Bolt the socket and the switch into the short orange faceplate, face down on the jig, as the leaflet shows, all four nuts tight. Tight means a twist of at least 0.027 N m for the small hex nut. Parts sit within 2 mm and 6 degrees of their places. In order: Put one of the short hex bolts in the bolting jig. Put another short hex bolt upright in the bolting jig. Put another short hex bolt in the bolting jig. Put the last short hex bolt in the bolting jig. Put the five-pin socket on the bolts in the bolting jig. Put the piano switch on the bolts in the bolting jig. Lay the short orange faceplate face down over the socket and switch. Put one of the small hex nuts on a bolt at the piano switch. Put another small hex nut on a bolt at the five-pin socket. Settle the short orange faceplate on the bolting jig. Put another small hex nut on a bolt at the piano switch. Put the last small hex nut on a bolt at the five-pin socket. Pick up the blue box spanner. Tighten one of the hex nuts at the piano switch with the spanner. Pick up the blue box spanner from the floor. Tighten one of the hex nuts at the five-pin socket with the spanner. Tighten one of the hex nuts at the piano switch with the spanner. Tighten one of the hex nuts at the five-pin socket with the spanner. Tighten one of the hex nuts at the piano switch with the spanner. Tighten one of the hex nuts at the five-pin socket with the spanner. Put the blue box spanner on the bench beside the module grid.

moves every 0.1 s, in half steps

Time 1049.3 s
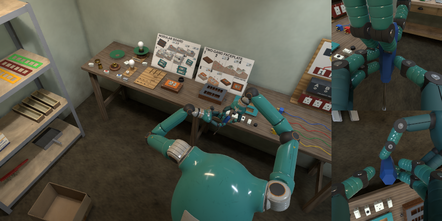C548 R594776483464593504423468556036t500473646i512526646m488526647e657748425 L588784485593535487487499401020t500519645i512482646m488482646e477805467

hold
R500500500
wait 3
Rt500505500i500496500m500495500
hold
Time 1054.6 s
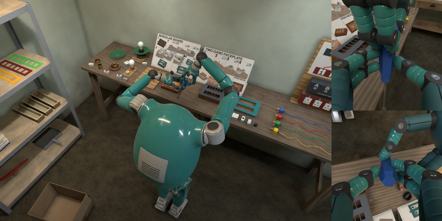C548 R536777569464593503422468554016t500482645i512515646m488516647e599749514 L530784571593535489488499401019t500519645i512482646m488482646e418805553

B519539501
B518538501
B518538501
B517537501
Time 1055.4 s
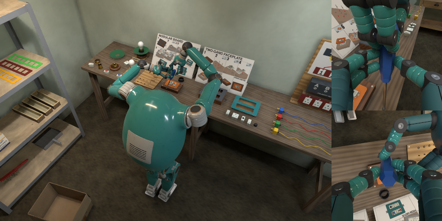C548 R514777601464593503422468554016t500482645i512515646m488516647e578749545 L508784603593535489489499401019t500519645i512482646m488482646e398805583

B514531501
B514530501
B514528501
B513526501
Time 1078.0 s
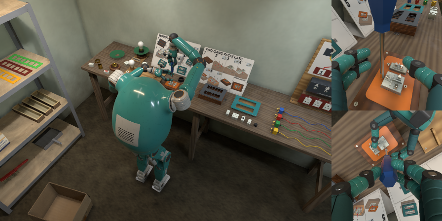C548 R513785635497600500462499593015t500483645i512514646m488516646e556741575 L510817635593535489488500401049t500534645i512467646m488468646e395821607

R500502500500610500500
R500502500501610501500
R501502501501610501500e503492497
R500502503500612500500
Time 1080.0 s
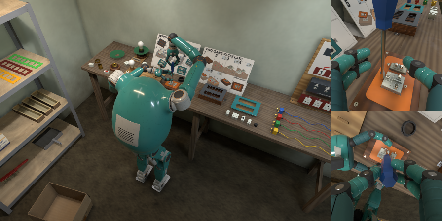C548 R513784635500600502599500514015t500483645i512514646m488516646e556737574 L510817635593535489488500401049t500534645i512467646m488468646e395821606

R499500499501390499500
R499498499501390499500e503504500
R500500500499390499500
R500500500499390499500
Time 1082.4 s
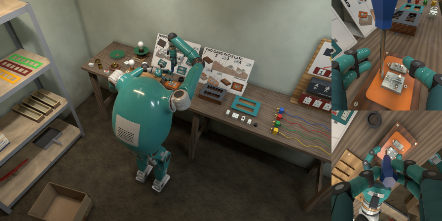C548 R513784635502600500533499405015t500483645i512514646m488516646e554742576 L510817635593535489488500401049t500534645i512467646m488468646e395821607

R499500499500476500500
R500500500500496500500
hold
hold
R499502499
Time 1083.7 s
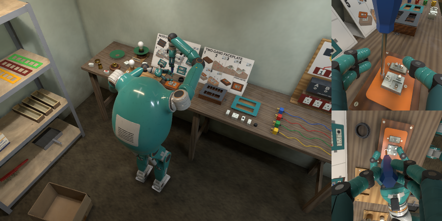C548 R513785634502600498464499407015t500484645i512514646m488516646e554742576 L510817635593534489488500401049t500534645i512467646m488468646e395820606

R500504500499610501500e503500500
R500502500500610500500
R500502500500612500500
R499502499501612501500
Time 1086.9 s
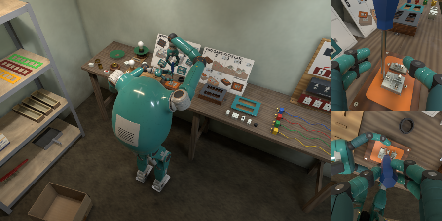C548 R513784635501600502600499504015t500484645i512514646m488516646e556738574 L510817635593535489488500401049t500534645i512467646m488468646e395820606

R499500499501390499500
R499498499501390499500
R499500499499390499500i500495499m500487495
R500500500499390499500
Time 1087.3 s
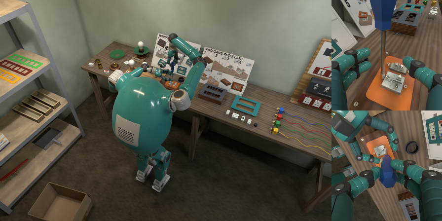C548 R512784635499600503573499569015t500484645i512514646m488516646e557739574 L510817635593535489488500401049t500534645i512467646m488468646e395821606

R500500500500390500500e501500499
R500500497500390500500
R500500497501390499500
R500502497500390497500
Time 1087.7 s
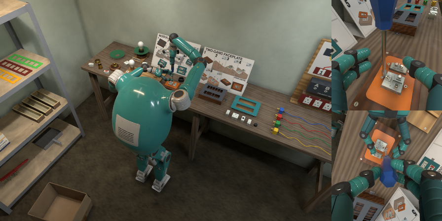C548 R512785634497600501488499599015t500484645i512514646m488516646e557740574 L510817635593535489488500401049t500534645i512467646m488468646e395820606

R500500500499390499500
R500500500499390499500
R501500499500390500500e499500501
R501498499500390500500
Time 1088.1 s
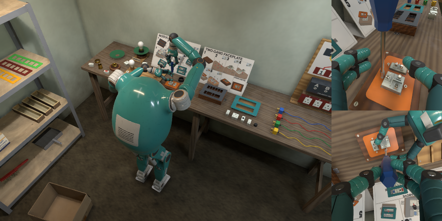C548 R512785634497600499419499558015t500484645i512514646m488516646e556741575 L510817635593534489488500401049t500534645i512467646m488468646e395821606

R503498500501390499500
R501500501501390499500
R503500500499390499500
R501500501499390499500e494496500
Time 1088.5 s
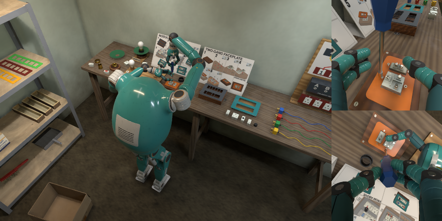C548 R513785634499600498401498490015t500484645i512514646m488516646e555742576 L510817635593535489488500401049t500534645i512467646m488468646e395821606

R500500500501388499500
R500500500501388499500
R501500501499390499500
R500500503499390499500
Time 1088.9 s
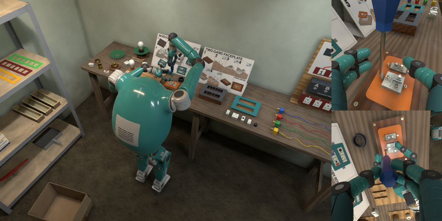C548 R513785634501600497449498414015t500484645i512514646m488516646e554742576 L510817635593535489488500401049t500534645i512467646m488468646e395821606

R500500503501390499500e501496499
R500500500501390499500
R500498500499398499500
R500500500499436499500
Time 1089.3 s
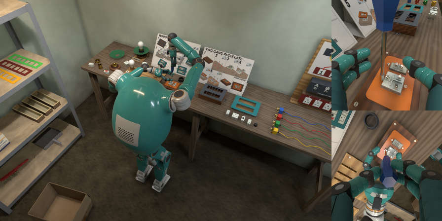C548 R513785635503600499527499404014t500484645i512514646m488516646e554742576 L510817635593535489488500401049t500534645i512467646m488468646e395821606

R500500500500476500500
hold
hold
R501498501
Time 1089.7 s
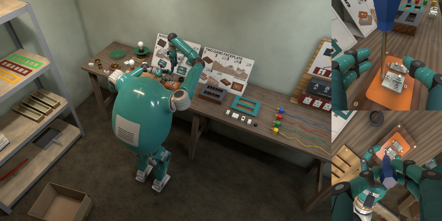C548 R513785635503600500537499407014t500484645i512514646m488516646e554742576 L510817635593535489488500401049t500534645i512467646m488468646e395821606

R503500503499500499500
R501500501
hold
hold
R500500500
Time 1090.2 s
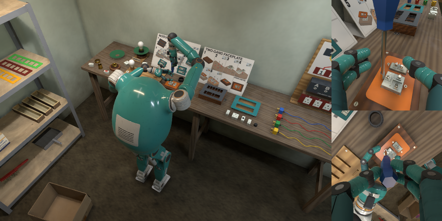C548 R514785635503600499537498407014t500484645i512514646m488516646e554742576 L510817635593535489488500401049t500534645i512467646m488468646e395821606

R501504501
R501506501
R500504500500508500500
R500504497500546500500
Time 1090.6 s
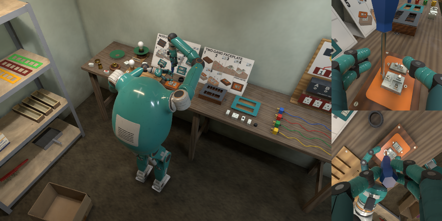C548 R514785635503600499536498407014t500484645i512514646m488516646e554743576 L510817635593535489488500401049t500534645i512467646m488468646e395821606

R500504497500588500500e500498500
R500502497499606501500
R500502497499610501500
R500504497500612500500
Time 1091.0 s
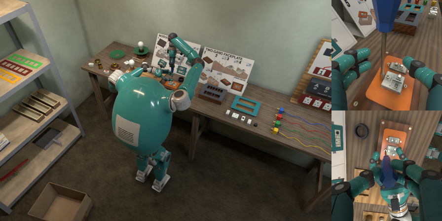C548 R514785634502600497474497403014t500484645i512514646m488516646e554743576 L510817635593535489488500401049t500534645i512467646m488468646e395821606

R497504497501612501500e506498497
R497502497501610501500
R499502499499610501500
R497504500499612501500
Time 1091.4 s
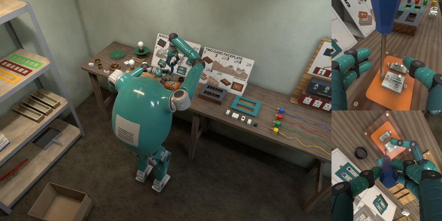C548 R513785634499600497407498464014t500484645i512514646m488516646e555743575 L510817635593535489488500401049t500534645i512467646m488468646e395820606

R497504500499610501500e508498497
R497502500501610501500
R497502500500610500500
R496502502499610501500
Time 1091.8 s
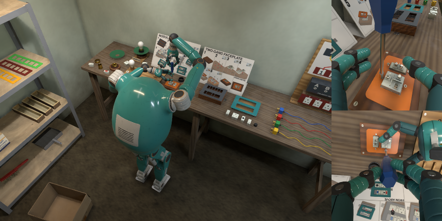C548 R512785634497600498410498544014t500484645i512514646m488516646e556742575 L510817635593535489488500401049t500534645i512467646m488468646e395821607

R497504503500610503500e504496496
R499502504501612501500
R500502503500610500500
R500504503499610501500
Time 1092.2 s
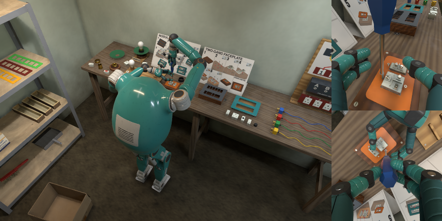C548 R512785635496600501462498593014t500484645i512514646m488516646e557742574 L510817635593535489488500401049t500534645i512467646m488468646e395820606

R499502504501610501500e501492499
R500504503501610501500
R501502501499610501500
R503502503499610501500e497492500
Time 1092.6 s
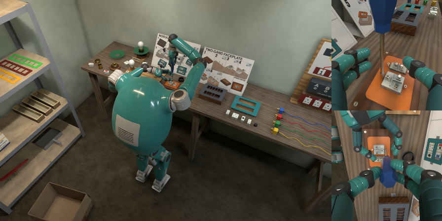C548 R512785635498600503552498586014t500484645i512514646m488516646e557740574 L510817635593535489488500401049t500534645i512467646m488468646e395820606

R502504504500610500500
R503504503500612500500
R501502501501612501500
R504504501501610501500e497490500
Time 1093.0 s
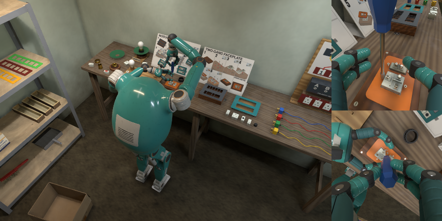C548 R513785636501600503598498519014t500484645i512514646m488516646e556739575 L510817635593535489488500401049t500534645i512467646m488468646e395821606

R504504501499602501500
R503502500499564501500
R500502500500524500500
Rt500510496i500494498
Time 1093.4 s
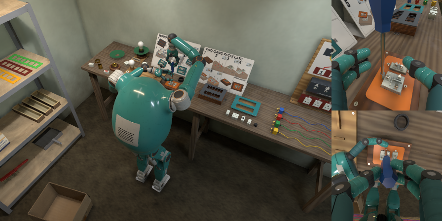C548 R513785636502600502596498471014t500484645i512514646m488516646e555738575 L510817635593535489488500401049t500534645i512467646m488468646e395821606

hold
hold
R500500500
R500496500500490500500
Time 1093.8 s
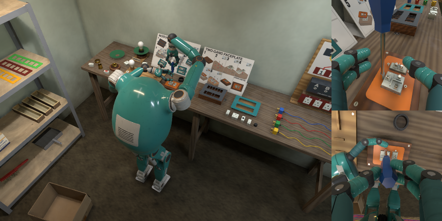C548 R513785636503600502595498470014t500483645i512513646m488516646e555737575 L510817635593535489488500401049t500534645i512467646m488468646e395821606

R499496501500452500500
R497496500501412499500
R496498499501394499500
R496500499499390499500e503500497
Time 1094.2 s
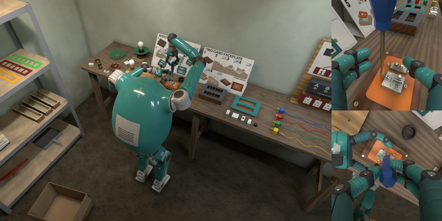C548 R513785636501600504597498524014t500483645i512513646m488516646e556739574 L510817635593535489488500401049t500534645i512467646m488468646e395821606

R497500497499390499500
R497498497500390500500
R499502499500390500500
R499500499500390500500
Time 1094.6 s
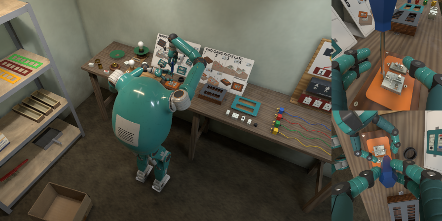C548 R512785635498600503548498588014t500483645i512513646m488516646e557740574 L510817635593535489488500401049t500534645i512467646m488468646e395821606

R498500496499390499500e500502500
R498500496500390497500
R500500497501390499500
R501502496500390500500
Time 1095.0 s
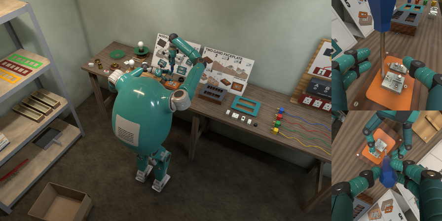C548 R512785635496600501468498595014t500483645i512513646m488516646e557741574 L510817635593534489488500401049t500534645i512467646m488468646e395820606

R503500497499390499500
R503498497499388499500e496498502
R503500500500388500500
R503500500501390499500
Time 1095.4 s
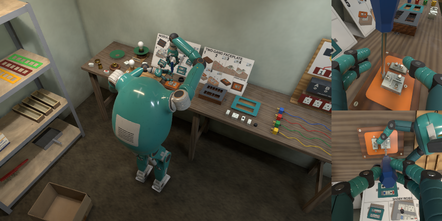C548 R512785634496600498413498549014t500483645i512513646m488516646e556742575 L510817635593535489488500401049t500534645i512467646m488468646e395821606

R503500500501390499500
R504500498499390499500
R504500501499390499500e493496502
R501500501501390499500
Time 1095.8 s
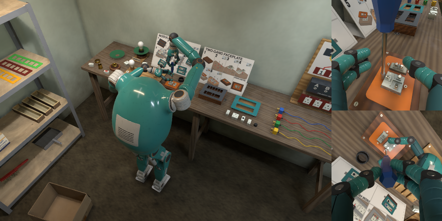C548 R513785634499600496408497460014t500483645i512513646m488516646e555743576 L510817635593535489488500401049t500534645i512467646m488468646e395821606

R501498501501390499500
R503500503499390499500
R503500503499390499500
R502500504501390499500e500496500
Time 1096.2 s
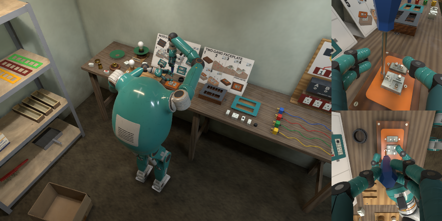C548 R514785634502600496468497405014t500483645i512513646m488516646e554743576 L510817635593535489488500401049t500534645i512467646m488468646e395821606

R500500503501390499500
R500498503500396500500
R499500501500434500500
hold
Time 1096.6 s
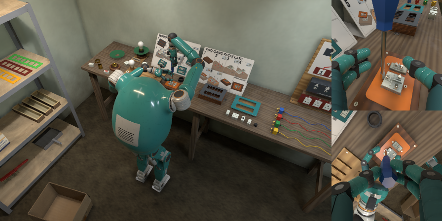C548 R514785635503600499535498407014t500483645i512513646m488516646e554743576 L510817635593535489488500401049t500534645i512467646m488468646e395821606

hold
R500500500500500500500
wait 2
R501498499
hold
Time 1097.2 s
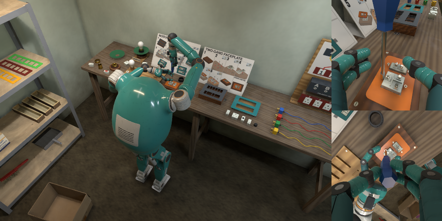C548 R514785635503600499537498407014t500483645i512513646m488516646e554743576 L510817635593535489488500401049t500534645i512467646m488468646e395821606

hold
hold
hold
R501502501
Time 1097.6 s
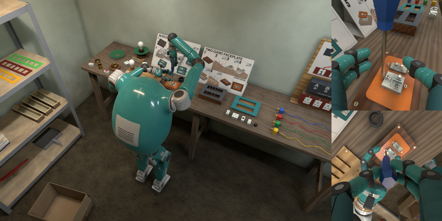C548 R514785635503600499537498407014t500483645i512513646m488516646e554743576 L510817635593535489488500401049t500534645i512467646m488468646e395821606

hold
R500504500
R500504500500508500500
R499504499500546500500
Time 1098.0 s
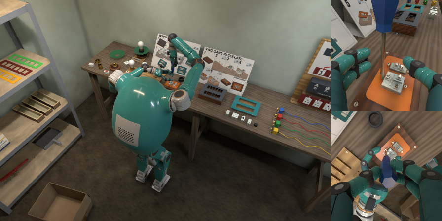C548 R514785635503600499530498405014t500483645i512513646m488516646e554743576 L510817635593535489488500401049t500534645i512467646m488468646e395821606

R500504497500586500500e499490499
R500502497500606500500e501476496
R500500497500610500500
R498500496500610503500e504492498
